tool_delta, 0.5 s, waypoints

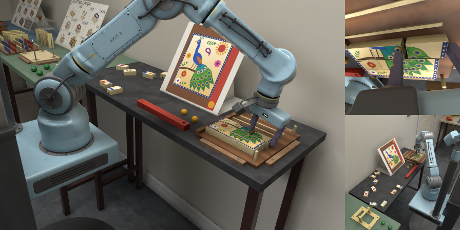R 252 395 729, -12 98 14, 67 19 -72, 64. Base. Camera 443, 2 45 90, 100 -4 0

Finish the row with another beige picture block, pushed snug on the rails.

R500490502500500500500
